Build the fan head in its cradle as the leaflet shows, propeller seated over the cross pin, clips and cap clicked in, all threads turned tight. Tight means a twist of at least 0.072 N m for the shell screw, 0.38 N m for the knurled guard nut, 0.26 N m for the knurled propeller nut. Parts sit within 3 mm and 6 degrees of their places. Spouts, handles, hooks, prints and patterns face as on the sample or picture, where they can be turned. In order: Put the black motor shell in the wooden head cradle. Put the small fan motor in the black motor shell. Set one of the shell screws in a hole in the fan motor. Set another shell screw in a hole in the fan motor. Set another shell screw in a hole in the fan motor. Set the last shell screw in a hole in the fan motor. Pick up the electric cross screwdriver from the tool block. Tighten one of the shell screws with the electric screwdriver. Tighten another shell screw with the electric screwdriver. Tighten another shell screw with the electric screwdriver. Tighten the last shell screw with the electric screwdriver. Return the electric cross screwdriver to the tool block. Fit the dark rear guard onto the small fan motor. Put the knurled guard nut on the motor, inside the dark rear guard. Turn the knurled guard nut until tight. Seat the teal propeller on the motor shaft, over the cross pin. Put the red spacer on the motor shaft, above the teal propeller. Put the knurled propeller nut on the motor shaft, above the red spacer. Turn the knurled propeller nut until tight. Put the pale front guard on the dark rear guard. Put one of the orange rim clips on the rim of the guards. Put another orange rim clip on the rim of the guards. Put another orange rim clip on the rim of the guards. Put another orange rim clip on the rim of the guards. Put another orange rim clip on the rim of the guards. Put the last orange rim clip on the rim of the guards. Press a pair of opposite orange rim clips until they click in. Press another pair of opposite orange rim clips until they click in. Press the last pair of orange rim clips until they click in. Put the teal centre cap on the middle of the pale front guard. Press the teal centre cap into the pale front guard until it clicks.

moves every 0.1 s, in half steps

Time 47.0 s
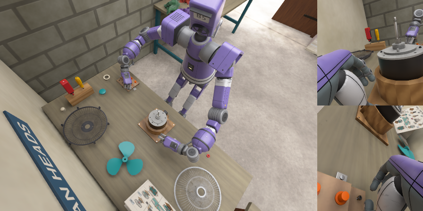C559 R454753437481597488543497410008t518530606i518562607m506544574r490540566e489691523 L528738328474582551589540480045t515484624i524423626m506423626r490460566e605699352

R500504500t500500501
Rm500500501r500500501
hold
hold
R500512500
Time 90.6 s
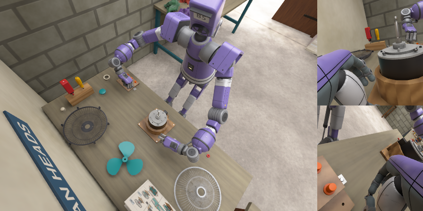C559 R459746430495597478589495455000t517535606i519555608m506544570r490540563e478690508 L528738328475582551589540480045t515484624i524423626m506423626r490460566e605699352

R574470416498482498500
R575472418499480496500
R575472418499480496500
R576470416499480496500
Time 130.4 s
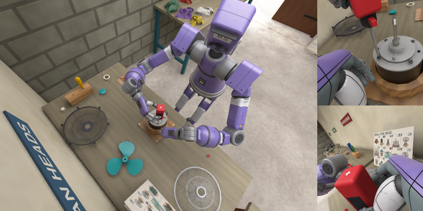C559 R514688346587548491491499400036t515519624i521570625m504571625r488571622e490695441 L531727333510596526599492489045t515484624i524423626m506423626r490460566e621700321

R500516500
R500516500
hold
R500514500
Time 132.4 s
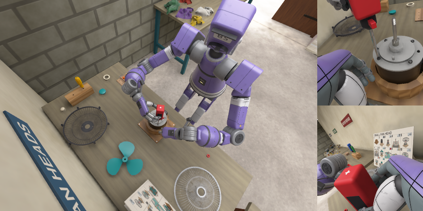C559 R513689346587548491491498400036t516519624i521570625m505570625r489571622e491695442 L531727333510596526599492489045t515484624i524423626m506423626r490460566e621700321

hold
hold
hold
hold
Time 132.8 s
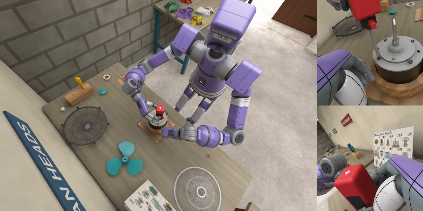C559 R513689346587548491491498400036t516519624i521570625m505570625r489571622e491695442 L531727333510596526599492489045t515484624i524423626m506423626r490460566e621700321

hold
hold
hold
hold
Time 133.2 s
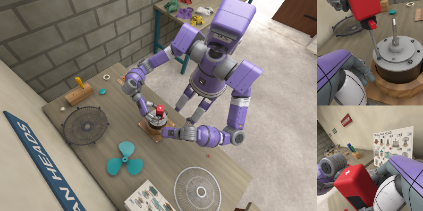C559 R513689346587548491491498400036t516519624i521570625m505570625r489571622e491695442 L531727333510596526599492489045t515484624i524423626m506423626r490460566e621700321

hold
R502512502
hold
hold
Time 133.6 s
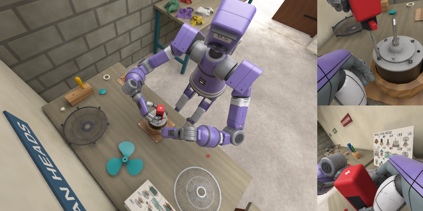C559 R514690346587548491491498400036t516519624i521570625m505570625r489571622e491696442 L531727333510596526599492489045t515484624i524423626m506423626r490460566e621700321

hold
hold
R500512500
hold
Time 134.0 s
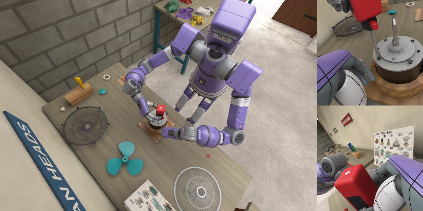C559 R514690346588548491491498400036t515519624i521570625m505571625r489571622e491696441 L531727333510596526599492489045t515484624i524423626m506423626r490460566e621700321

hold
hold
hold
Rt500531491m500488496
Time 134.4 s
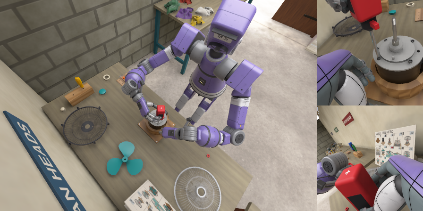C559 R514690346588548493493498400036t514520624i521571626m505572626r489574622e491695441 L532727333510596526599492489045t515484624i524423626m506423626r490460566e621700321

hold
hold
hold
hold
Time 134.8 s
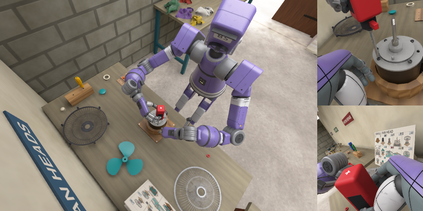C559 R514690347588548493492498400036t514520624i521571626m505572626r489573622e491695441 L531727333510596526599492489045t515484624i524423626m506423626r490460566e621700321

hold
R498510498502496502500
R497506496502488502500t501531491
R497506494502478500500
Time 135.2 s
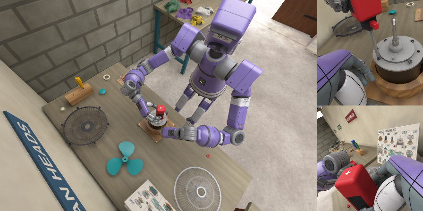C559 R514689346588548498498499400036t515520624i521570625m505571625r488572622e491695439 L531727333510596526599492489045t515484624i524423626m506423626r490460566e621700321

R499502494500472500500
R501488496500476500500
R504474499500486502500
R512466514500500500500
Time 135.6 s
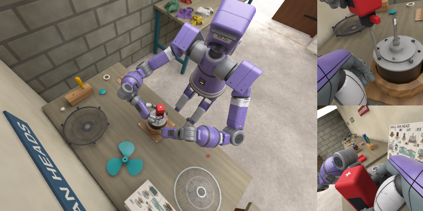C559 R514686346587548510512499401036t513519624i520570625m504571625r488572622e490692431 L531727333510596526599492489045t515484624i524423626m506423626r490460566e621700321

R527472530500512500500
R544484554500524498500t503533491i500482495m500490497r500496499
R558492566498532498500
R551506557498526498500
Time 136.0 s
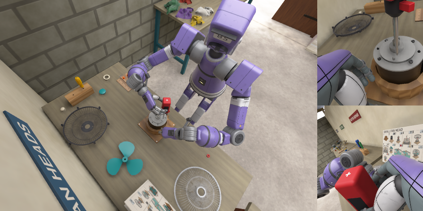C559 R523684357588548494495498400036t513519625i520570625m504571625r488572622e490695447 L531727333510596526599492489045t515484624i524423626m506423626r490460566e621700321

R534516539500516500500
R515514516
R505506503
Rt504533490
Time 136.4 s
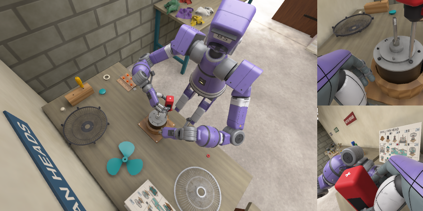C559 R526686360587548490490498401036t513519625i520570625m504571625r488572622e493696456 L531727333510596527599492489045t515484624i524423626m506423626r490460566e621700321

hold
R500500502
R498504502
R499508504
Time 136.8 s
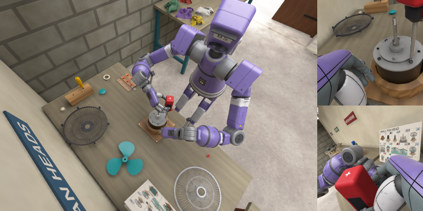C559 R526687360587548491490498400036t514519625i520570625m504571625r488572622e493697456 L531727333510596526599492489045t515484624i524423626m506423626r490460566e621700321

R499510504
R500508502
hold
hold
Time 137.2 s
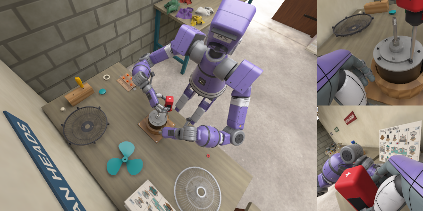C559 R526688360587548491490498400036t514519625i520570625m504571625r488572622e493697457 L531727333510596526599492489045t515484624i524423626m506423626r490460566e621700321

hold
R500510502
R500516502t505533490
R500518502
hold
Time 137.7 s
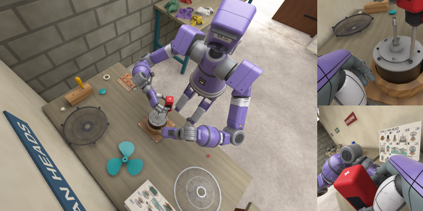C559 R526689360587548490490497401036t517519625i521570625m505571625r488571621e494698457 L531727333510596526599492489045t515484624i524423626m506423626r490460566e621700321

R500514500
hold
hold
Rt500533490
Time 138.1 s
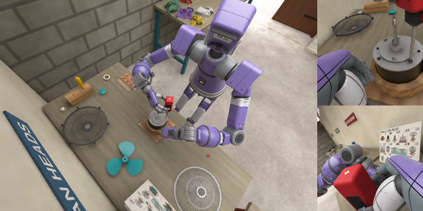C559 R526689360587547490490497401036t517519625i521570625m505571625r488571621e494698457 L531727333510596527599492489045t515484624i524423626m506423626r490460566e621700321

hold
R502514502
hold
hold
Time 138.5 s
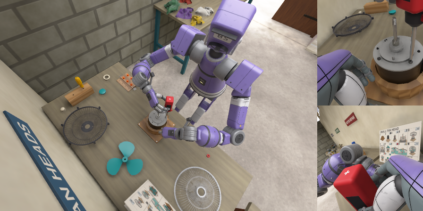C559 R526689360587548490490497401036t517519625i521570625m505571625r488571621e494698457 L531727333510596526599492489045t515484624i524423626m506423626r490460566e621700321

hold
hold
hold
hold
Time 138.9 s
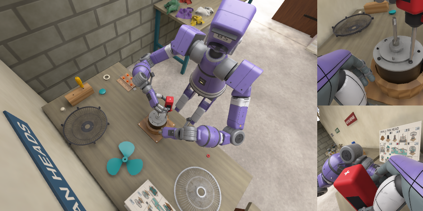C559 R526689360587548490490497401036t517519625i521570625m505571625r488571621e494698457 L531727333510596526599492489045t515484624i524423626m506423626r490460566e621700321

hold
hold
hold
hold
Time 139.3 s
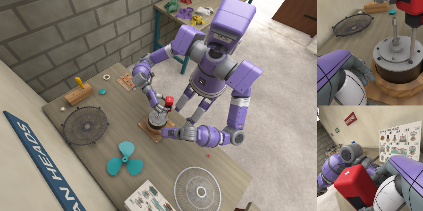C559 R526689360587548490490497401036t516519625i521570625m505571625r488571621e494698457 L531727333510596526599492489045t515484624i524423626m506423626r490460566e621700321

hold
hold
R500512502
hold
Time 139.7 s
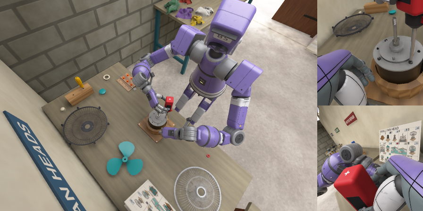C559 R526689360587548490490497401036t516519625i521570625m504571625r488571621e494698457 L531727333510596526599492489045t515484624i524423626m506423626r490460566e621700321

hold
Rt500533490r500497500
hold
hold
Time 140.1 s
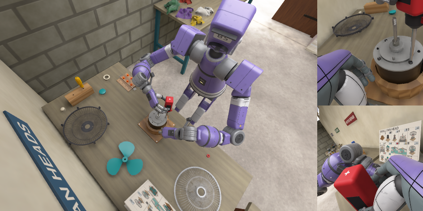C559 R526690360587548490490497401036t516519625i521570625m504571625r488572622e494698457 L531727333510596526599492489045t515484624i524423626m506423626r490460566e621700321

hold
hold
hold
R502510500
